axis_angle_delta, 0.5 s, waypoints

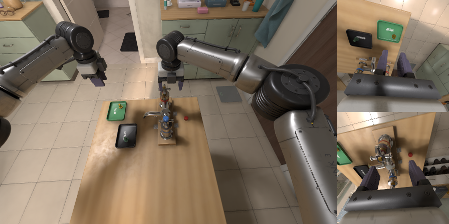R 636 -39 181, -1 0 -100, 0 -100 0, 72. L 657 250 209, 0 0 -100, 100 1 0, 26. Base. Camera 231 -4 586, 56 -3 -83, -6 -100 0

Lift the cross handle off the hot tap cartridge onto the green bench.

right position: 2.2 2.7 -3.6; rotation: -0.58 -0.50 -0.64 0.8; gripper: 3.2
left position: -0.1 0.0 -0.1; rotation: -0.95 0.31 -0.02 0.3
base: 0.0 0.0 0.0
